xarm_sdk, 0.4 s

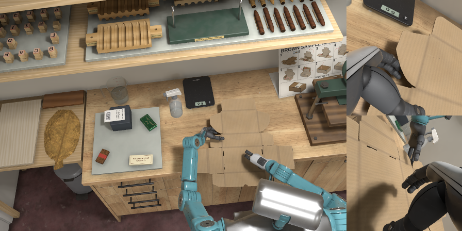R 465 -53 52, 45 -3 -89, 62 73 29, 74, tips 15 2 124, 21 91 125, 4 92 125. L 629 104 66, 1 -89 -45, -84 -26 49, 70, tips 15 -5 124, 21 -89 125, 4 -89 126. Base. Camera -240 290 1676, 54 2 -84, -8 -99 -8
right.set_servo_cartesian([464.7, -53.4, 51.6, 162.2, 20.4, 133.1])
right.set_gripper_position(659)
right.move_thumb(14.7, 2.1, 124.2)
right.move_index(21.1, 91.3, 125.1)
right.move_middle(4.1, 91.8, 125.3)
left.set_servo_cartesian([628.8, 103.7, 65.7, 132.6, -48.8, -33.8])
left.set_gripper_position(616)
left.move_thumb(15.2, -4.5, 124.2)
left.move_index(20.9, -88.9, 125.5)
left.move_middle(3.8, -89.2, 125.8)
base.move(0.0, 0.0, 0.0)

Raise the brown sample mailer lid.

right.set_servo_cartesian([482.3, -22.3, 58.2, 165.2, 36.6, 136.8])
right.set_gripper_position(662)
right.move_thumb(14.7, 1.9, 124.2)
right.move_index(21.1, 91.5, 125.1)
right.move_middle(4.1, 92.1, 125.3)
left.set_servo_cartesian([628.7, 103.7, 65.8, 132.6, -48.8, -33.8])
left.move_thumb(15.3, -3.8, 123.8)
left.move_index(20.9, -89.9, 125.5)
left.move_middle(2.9, -88.8, 125.5)
base.move(0.1, 0.0, 0.0)
